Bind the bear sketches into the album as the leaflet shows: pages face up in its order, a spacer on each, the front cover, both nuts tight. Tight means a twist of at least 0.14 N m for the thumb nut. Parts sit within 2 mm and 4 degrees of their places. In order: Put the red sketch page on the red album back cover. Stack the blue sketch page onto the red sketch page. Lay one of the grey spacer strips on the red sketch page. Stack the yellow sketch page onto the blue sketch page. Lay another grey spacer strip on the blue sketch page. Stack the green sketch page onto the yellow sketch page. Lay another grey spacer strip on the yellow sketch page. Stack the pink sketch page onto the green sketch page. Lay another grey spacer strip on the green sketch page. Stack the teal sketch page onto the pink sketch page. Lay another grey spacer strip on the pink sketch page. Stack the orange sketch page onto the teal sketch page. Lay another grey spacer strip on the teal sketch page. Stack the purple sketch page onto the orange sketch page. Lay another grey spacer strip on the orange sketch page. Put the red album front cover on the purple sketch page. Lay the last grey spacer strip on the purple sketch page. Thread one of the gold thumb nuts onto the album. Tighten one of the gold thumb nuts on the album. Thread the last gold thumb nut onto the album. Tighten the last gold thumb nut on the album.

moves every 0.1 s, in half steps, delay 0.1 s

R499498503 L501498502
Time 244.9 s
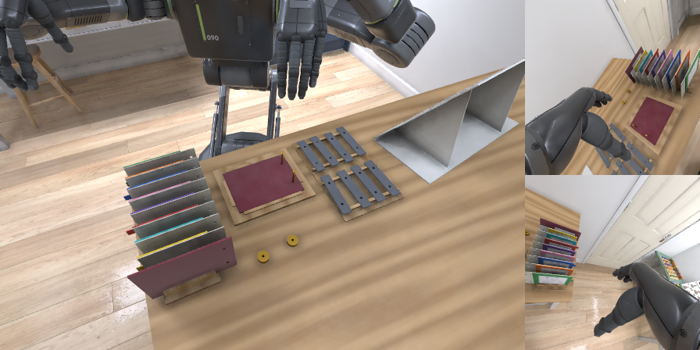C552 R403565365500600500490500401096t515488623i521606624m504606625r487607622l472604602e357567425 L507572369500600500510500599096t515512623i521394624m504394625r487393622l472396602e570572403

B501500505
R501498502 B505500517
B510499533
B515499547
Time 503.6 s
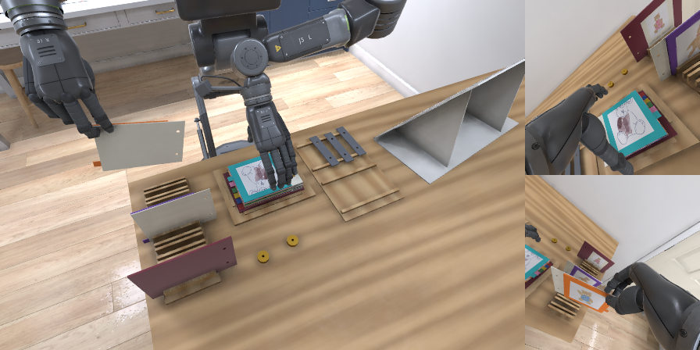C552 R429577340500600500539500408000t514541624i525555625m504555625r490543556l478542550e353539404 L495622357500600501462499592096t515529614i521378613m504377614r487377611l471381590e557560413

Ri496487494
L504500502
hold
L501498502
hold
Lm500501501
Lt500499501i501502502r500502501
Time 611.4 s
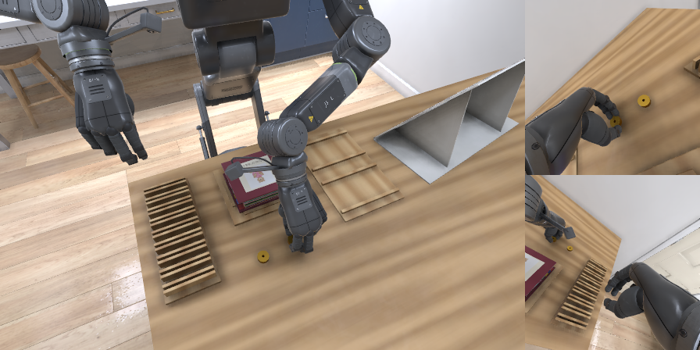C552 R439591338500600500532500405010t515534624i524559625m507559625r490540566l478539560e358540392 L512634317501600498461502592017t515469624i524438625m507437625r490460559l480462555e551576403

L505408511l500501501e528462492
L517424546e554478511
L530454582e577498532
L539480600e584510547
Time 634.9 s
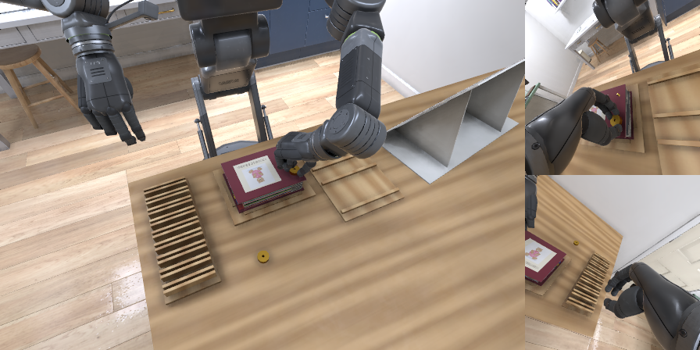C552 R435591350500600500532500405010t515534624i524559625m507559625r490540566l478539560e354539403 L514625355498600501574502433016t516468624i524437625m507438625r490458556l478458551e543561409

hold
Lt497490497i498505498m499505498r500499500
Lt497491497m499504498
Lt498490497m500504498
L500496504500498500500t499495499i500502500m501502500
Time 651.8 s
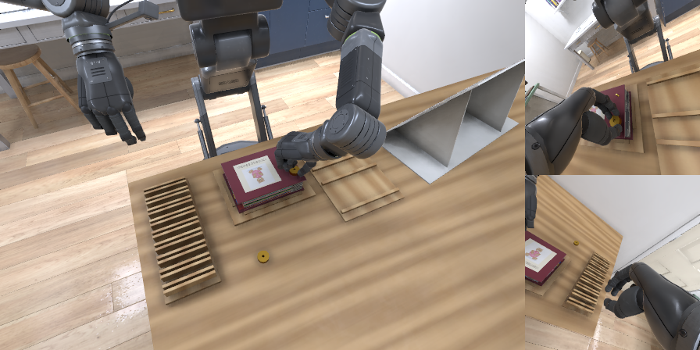C552 R435591350500600500532500405010t515534624i524559625m507559625r490540566l478539560e354540403 L515625356498600501574502433016t516468624i524438625m506437625r490457556l478459551e544561409

Lt498483494i498508497m500508497
hold
Lt499492498i499504499m500504499
L497496502502498499500t500501500i501500500m500499500
L497496502502474499500i500499500m500499500
L498496504500440500500t500501500i500498500m500498500e595510531
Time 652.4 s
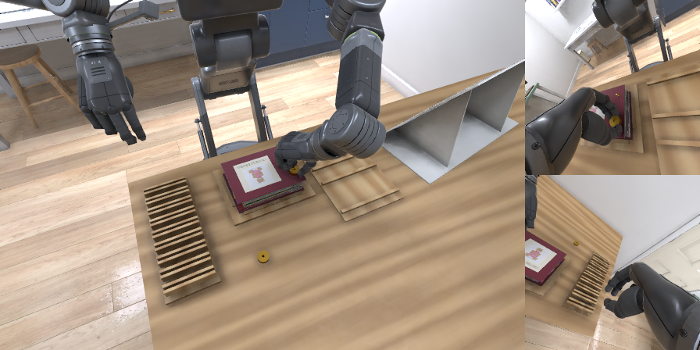C552 R435591350500600500532500405010t515534624i524559625m507559625r490540566l478539560e354540404 L514625356499600502576502435018t516470624i525437625m506436625r490457556l478459551e546561409

L501498506500418500500t500501500i499498500m500497500
L503498505500402500500t500501500i500498500m500497500e618508561
L500498504500390500500t500501499m500499500
L499496506498398501500i500499500r500500501l500500501e590486557
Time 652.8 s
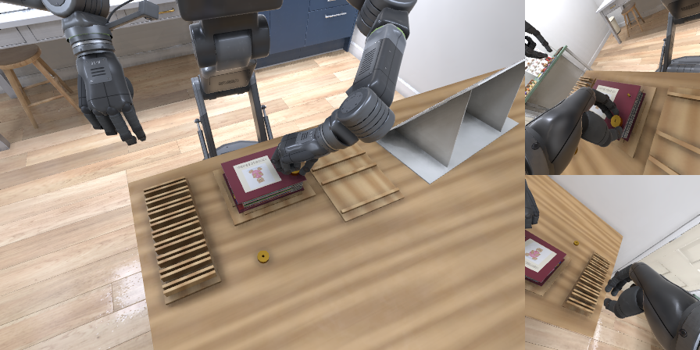C552 R435591350500600500532500405010t515534624i524559625m507559625r490540566l478539560e354540404 L514625355499600501600501493023t516472624i524435625m506433625r490457556l478459551e571563421

L499496506499414503500t500501500i500499500r500501502l500501502e563470541
L499498503498422501500i500498500m500499500r501503503l500501504
L501500502500430500500r500502503l501501504
L500500504500436500500r500502503l501501504
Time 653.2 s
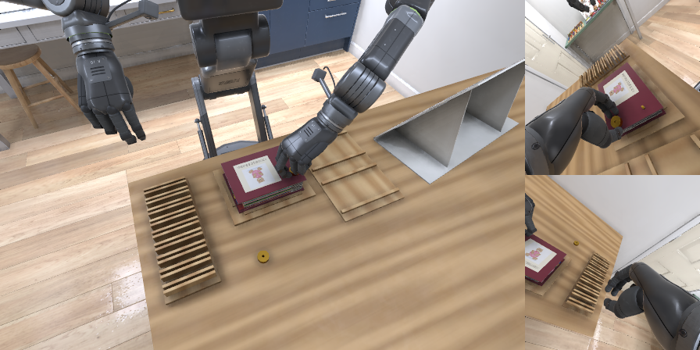C552 R435591350500600500532500405010t515534624i524559625m507559625r490540566l478539560e354539404 L514625356499600499585501553026t516474624i524433625m506433625r490459559l478460554e581555427

L500498504498440501500t500501500r500500502e513492509
L498496504498440501500r500500502l501501502e506532513
L501498502500432500500r500500502l500500502
L503496501500424500500i499500500r500500502l500500502
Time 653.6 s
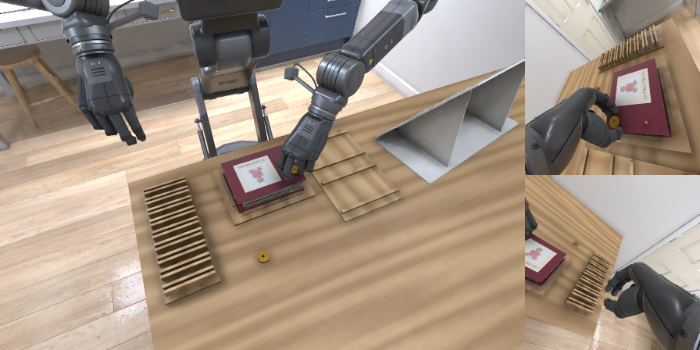C552 R435591350500600500532500405010t515534624i524559625m507559625r490540566l478539560e354540404 L514625356499600499553501585027t515474624i524432625m506432625r490460562l479461558e582558429

L502498499498420501500r500500502
L502498499499406498500r500500502
L500498500499390498500r500500502
L500498500499384498500e418536452
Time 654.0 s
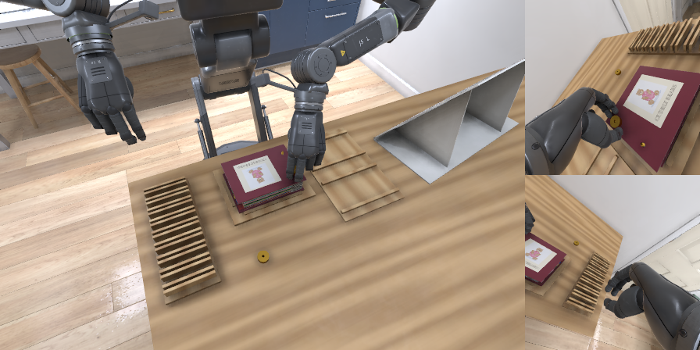C552 R435591350500600500532500405010t515534624i524559625m507559625r490540566l478539560e354540404 L514625356500600499491501600027t515474624i523432625m506432625r490460565l478461559e575567426

L501498502501386497500
L501498502501426497500
L500500504501468497500
hold
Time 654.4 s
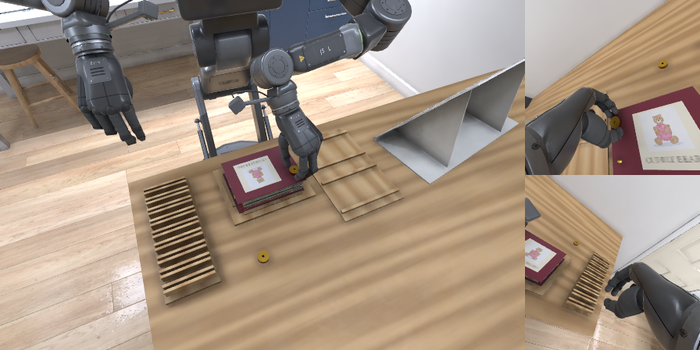C552 R435591350500600500532500405010t515534624i524559625m507559625r490540566l478539560e354540403 L514625355501600498432502574027t515474624i523432625m506432625r490460566l478461559e562572419

hold
hold
hold
L498498501501502502500t500496500i500504500m500504500
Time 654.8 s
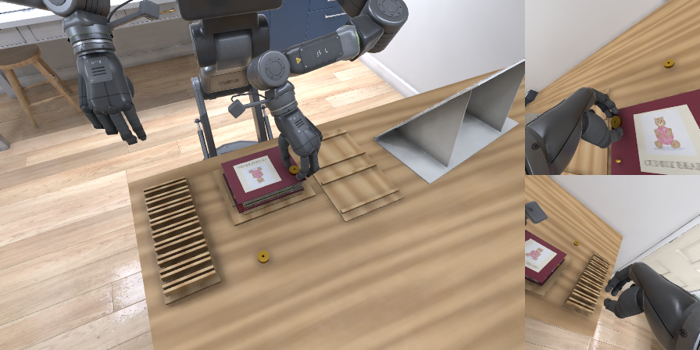C552 R435591350500600500532500405010t515534624i524559625m507559625r490540566l478539560e354540403 L514625356502600499432502573027t515474624i523432625m506432625r490460566l478461559e562572419

L501498502501504502500
L502498503500504500500i500504500m501504500
L502498503500512500500t499497500i500503500m501503500
L501498502500552500500t501487497i499505499m500506498r500499499l500500499e544482517
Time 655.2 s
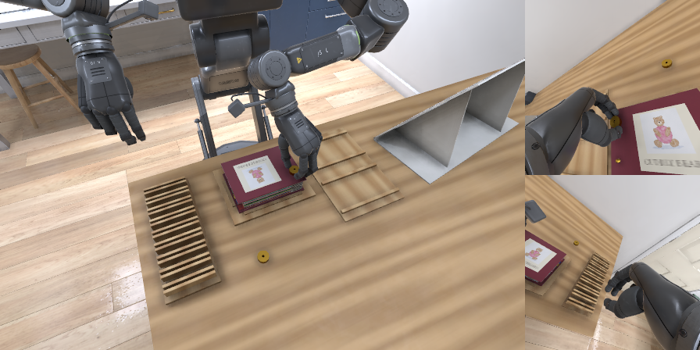C552 R435591350500600500532500405010t515534624i524559625m507559625r490540566l478539560e354540403 L514625356502600499434502575020t516471624i523437625m506436625r490460566l478461559e563571420

L501498502499592503500t502476491i499510496m499511495r500500497l501500497
L502498503499612503500t502475490i499510496m499511494r500500497e585462546
L504496502498616501500t501475490i499511496m499513494r500500497l501499497
L503496501498602501500t500474490i498512496m500514495r500500497e550454528
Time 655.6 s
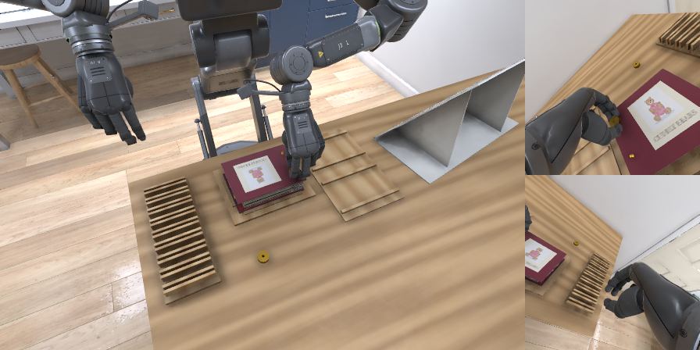C552 R435591351500600500532500405010t515534624i524559625m507559625r490540566l478539560e354540403 L514625356500600499493501600014t518468623i524439624m506437624r490460563l479461557e578564427

L503496501499588503500r500500497l500500498e532448513
L503496501499578503500t499477491i498510497m500512495r500500497l500500498
L503496501499570503500t498480493i499508498m499510496l500500498
L503496501498564501500t498483494i499506498m499508496r500499498l500499498
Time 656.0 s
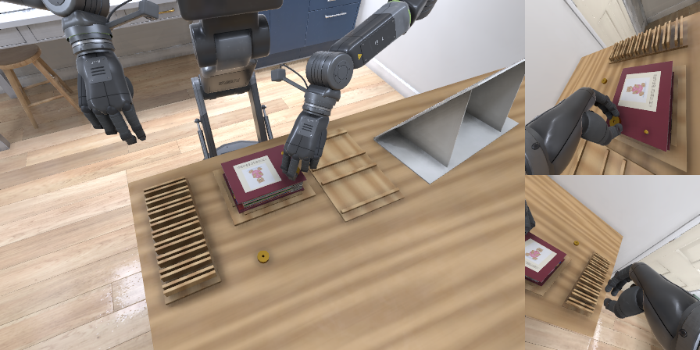C552 R435591350500600500532500405010t515534624i524559625m507559625r490540566l478539560e354540404 L514625356499600500554501584014t518468624i523440625m507438625r490460559l479460554e583555428

L502496499498562501500t497486495i499505498m500507497r500499498l500499498
L502496499498564501500t497488496
L502496499499570503500i499504499m500506498r499499499l500499499e475550490
L502496499499576503500t497486496i499505499m499507498
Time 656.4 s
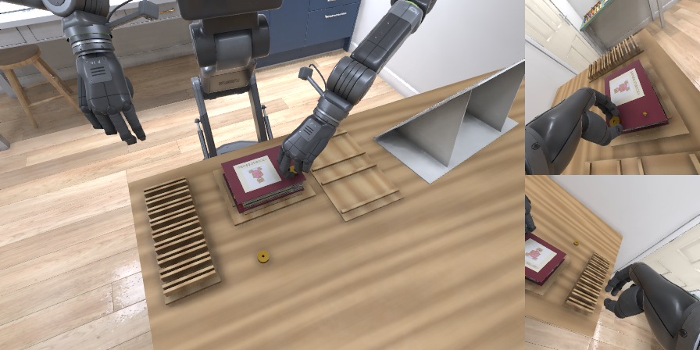C552 R435591350500600500532500405010t515534624i524559625m507559625r490540566l478539560e354540404 L514625356499600500586501551015t517469624i523439625m507438625r490459557l478459552e580560427

L502496499499586503500t497484495i499506498m499508497r500499499
L501498497500600500500r500498499
L499498498500608500500t497486496
L499496498499602503500t496486496
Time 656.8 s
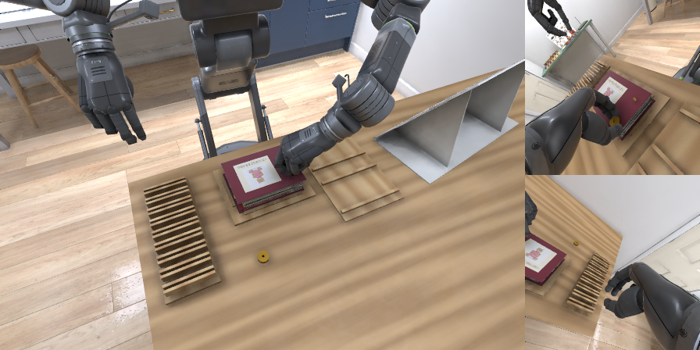C552 R435591351500600500532500405010t515534624i524559625m507559625r490540566l478539560e354540404 L514625356499600501599501487015t517468624i523439625m506437625r490457556l478458551e564564417

L499498498501592502500
L497496499500572500500
L497496499500536500500t496487496m500507497
L498496501500512500500t495488496i499505499
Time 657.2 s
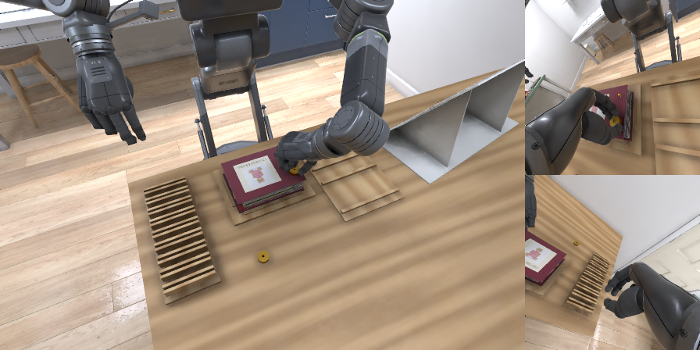C552 R435591350500600500532500405010t515534624i524559625m507559625r490540566l478539560e354540403 L515625356498600502576503435015t517468624i523439625m506437625r490457556l478458551e543562409

hold
hold
L496496500t496489496
hold
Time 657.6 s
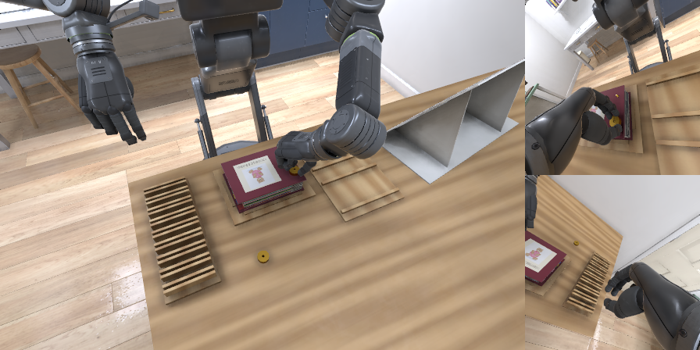C552 R435591350500600500532500405010t515534624i524559625m507559625r490540566l478539560e354540403 L515625356498600502574503433016t516468624i523439625m506437625r490457556l478458551e543562408

Lt498494498i500503499m500504498
L496496500500498500500t500499500i500501500m500501500
L496496500500480500500t500501500i500499500m500499500e531496509
L497496499498448501500t499501500i500498500m500498500
L499498503498422501500t499501500i500498500m500497500
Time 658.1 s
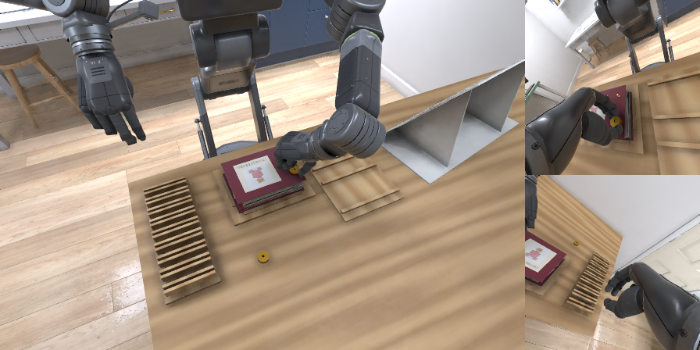C552 R435591350500600500532500405010t515534624i524559625m507559625r490540566l478539560e354540403 L514625355499600502581502441019t517471624i524437626m506436625r490457556l478458551e551562411

L500498504498404501500t499501500i499498500m500497500
L500496504500392500500t500502500i499497500m500497500e613506568
L500496504501396502500
L499496503499412503500i500499500e568476545
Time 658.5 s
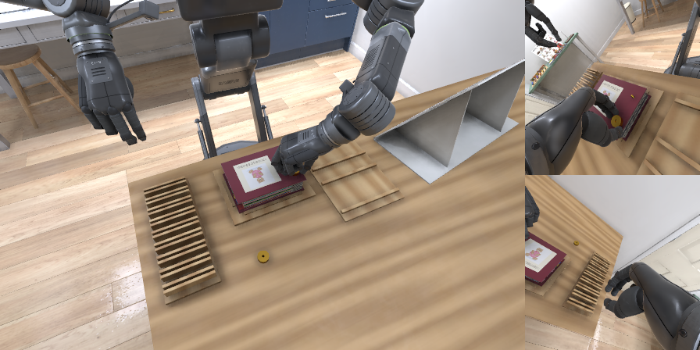C552 R435591350500600500532500405010t515534624i524559625m507559625r490540566l478539560e354540404 L514625355499600501600501509025t516473624i523434626m506432625r490457556l478458551e574563423

L499498503498422501500t500501500i500499500r500501502l500501501
L501498502498428501500t499501500r500502506l501502505
L499498503500432500500i501499500r500501505l500501504
L500498504500436500500l500500503e514486510
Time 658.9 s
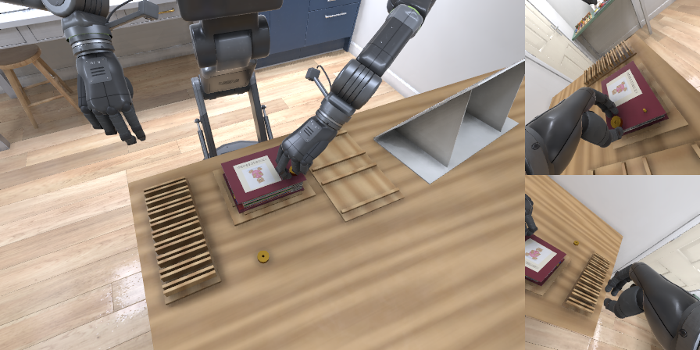C552 R435591350500600500532500405010t515534624i524559625m507559625r490540566l478539560e354540404 L514625356499600499579501561027t516474624i523432626m506432625r490459560l478460554e582556428

L499498503500438500500r500500502l500500502e507526515
L501498502500432500500r500500502
L503498501500426500500r500500502l500500502
L502496499497420499500r500500502
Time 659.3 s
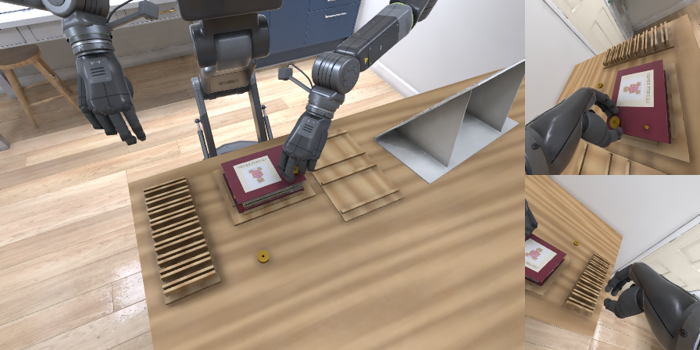C552 R435591350500600500532500405010t515534624i524559625m507559625r490540566l478539560e354540403 L514625356499600499542501591027t515474624i524432626m506432625r490458563l478460557e582562430

L500498500499408498500
L500498500500392500500r500501501
L500498500500382500500r500501501l501501501e419540454
L501498502501384497500r500501501
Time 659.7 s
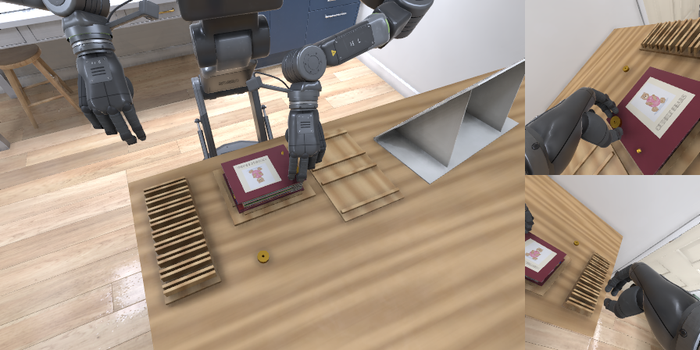C552 R435591350500600500532500405010t515534624i524559625m507559625r490540566l478539560e354540403 L514625355499600499472501596027t515474624i524432626m506432625r490459565l478460558e571571424

L501498502501420497500
L502500503501466497500r500500501
Ll500500501
hold
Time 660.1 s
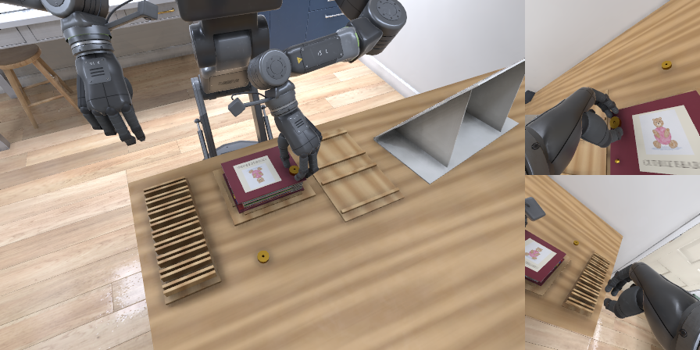C552 R435591350500600500532500405010t515534624i524559625m507559625r490540566l478539560e354540403 L514625355501600498432502573027t515474624i524432626m506432625r490460566l479461559e562574420

L499498503
hold
hold
hold
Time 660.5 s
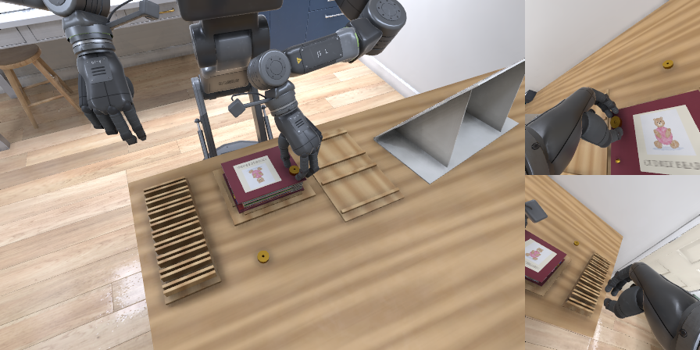C552 R435591350500600500532500405010t515534624i524559625m507559625r490540566l478539560e354540403 L514625355501600499432502573027t515474624i524432626m506432625r490460566l478461560e562574420

hold
Lt500498500i500502500m500502500
L502498503500502500500t500495500i500506500m500505500
L502498503500504500500m500505500
L502498503500512500500t500498500i500502500m500502500
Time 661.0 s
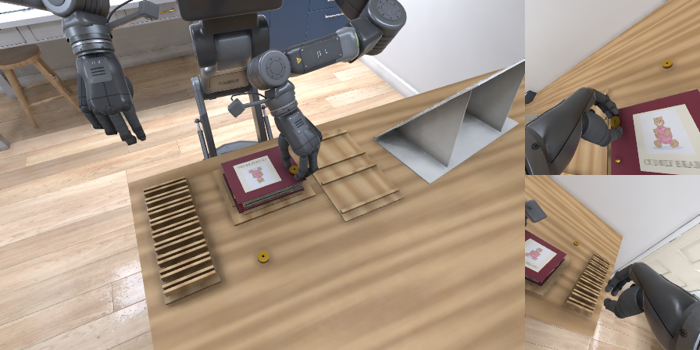C552 R435591350500600500532500405010t515534624i524559625m507559625r490540566l478539560e354540403 L514625356501600499433502574020t516471625i524437626m506436625r490460566l478461560e562574420

L504498502500550500500t500493498i499503499m500502499r500500499l500500499e544480517
L504498502500592500500t501487496i499505498m500505498r500500497l501500497
L504498502500614500500t500489497m500504498
L504498502499614503500t499487496m500505498r500500497l501499497e571460543
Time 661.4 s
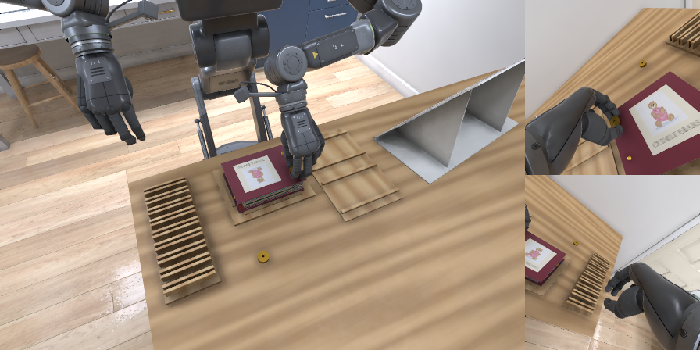C552 R435591350500600500532500405010t515534624i524559625m507559625r490540566l478539560e354540403 L514625356501600499484501599017t517470624i524438625m506437625r490460564l479461557e575569426

L504496502499600503500t499485495i499506498m500506497r500500497e553450528
L503496501498586501500t499483494i499507498m500507497r500500497l500500498e533448512
L503498501498580501500t499481493i498509497m500509496r500500497l500500498
L503496501499572503500t500479492i498510497m499510496l500500498
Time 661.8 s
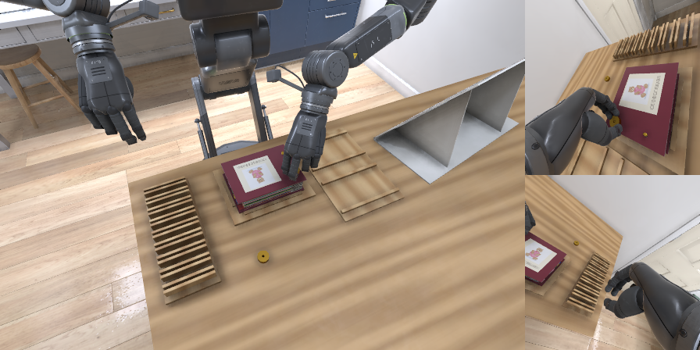C552 R435591350500600500532500405010t515534624i524559625m507559625r490540566l478539560e354540404 L514625356500600499549501587015t517468624i524439625m506437625r490460560l479460555e583559429

L503496498499564503500r500499497l500499498
L503496498498562501500t500478492i498511496m500512495l500499498
L503496498498554501500t499479492r500499498l500499498
L501496497499532503500t498480493i499509497m500511496
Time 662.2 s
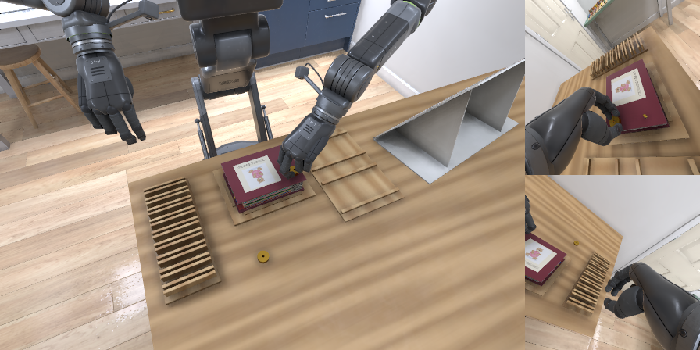C552 R435591351500600500532500405010t515534624i524559625m507559625r490540566l478539560e354540404 L514625356499600499581501558014t518468623i523440625m506437624r490459557l478459552e582558428

hold
Lt497481494i499507498m499509497r499499499
Lt497483494i499504498m500508496
Lt498491497i499502499m500504498r500499500
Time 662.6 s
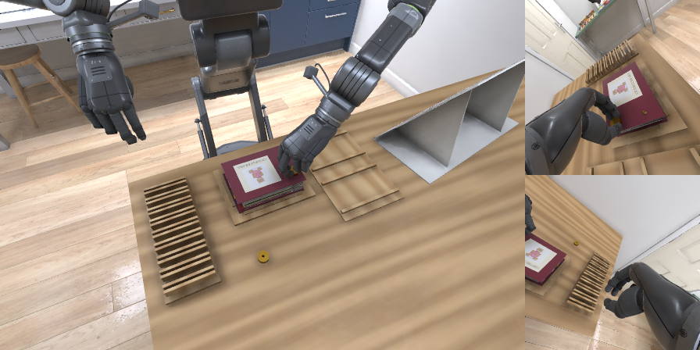C552 R435591351500600500532500405010t515534624i524559625m507559625r490540566l478539560e354540404 L514624356498600499584502554008t516464623i524443624m506439625r490458556l478459551e581558428

L502504499500498500500t501502501i500498501m501500500r501500500
L502504499500486500500t501505501i501497501m500498500r501501500
L503506501500462500500t501505501i501496501m500497501
L502506503500444500500t500506501i501495501m500496501e510506513
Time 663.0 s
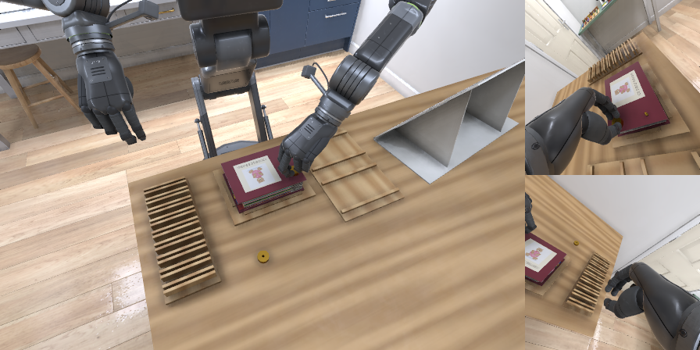C552 R435591350500600500532500405010t515534624i524559625m507559625r490540566l478539560e354540404 L514624355498600499576502565012t517466623i524441624m506437625r491459556l478459551e582557428

L500506504500436500500t500506501i500496500m500496500e507526515
L500506504502430499500t501508501i500497500
L500506504500422500500t502509501i500498500
L499504503500418500500t503510501
